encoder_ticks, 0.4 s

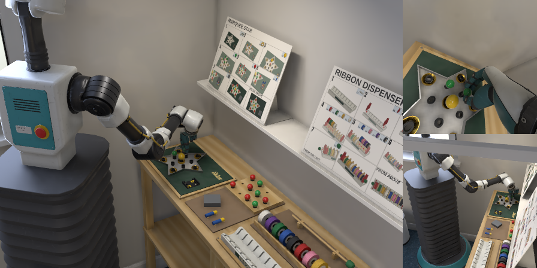R joints 28 14 64 32 -61 -35, 575 -305 60, 0 -1 -100, 91 41 0, 16, tips 14 31 125, 24 62 125, 7 62 125, -10 42 58, -22 41 52. Torso joints 447. Base. Camera -1188 -743 1160, 85 18 -49, 21 -98 1
2368,2207,2781,2411,1350,1650,16,14,31,125,24,62,125,7,62,125,-10,42,58,-22,41,52,447,0,0,2048

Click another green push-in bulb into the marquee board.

2372,2205,2761,2414,1364,1641,1,14,38,123,23,59,124,6,58,123,-11,42,58,-21,40,53,447,0,0,2048
